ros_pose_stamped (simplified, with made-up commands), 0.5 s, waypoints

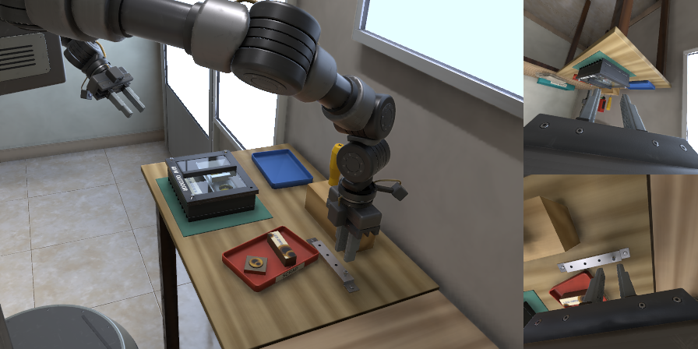R 435 -644 69, 0 0 -100, -35 -94 -1, 23. L 382 27 149, 21 -80 -57, 97 26 0, 36. Base. Camera -219 -1026 658, 63 59 -50, 71 -70 6
right_pose: {position: {x: 0.4351, y: -0.6444, z: 0.0688}, orientation: {x: -0.984, y: 0.179, z: -0.001, w: 0.003}}
right_gripper: {position: 0.0228}
left_pose: {position: {x: 0.3818, y: 0.0268, z: 0.1492}, orientation: {x: 0.538, y: 0.703, z: -0.284, w: 0.367}}
left_gripper: {position: 0.0362}
base: {forward: 0.0000, left: 0.0000, turn_left: 0.000}

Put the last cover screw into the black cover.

right_pose: {position: {x: 0.4380, y: -0.6528, z: 0.0688}, orientation: {x: -0.984, y: 0.180, z: -0.002, w: -0.001}}
left_pose: {position: {x: 0.3817, y: 0.0271, z: 0.1488}, orientation: {x: 0.540, y: 0.703, z: -0.282, w: 0.368}}
base: {forward: 0.0007, left: 0.0000, turn_left: -0.001}
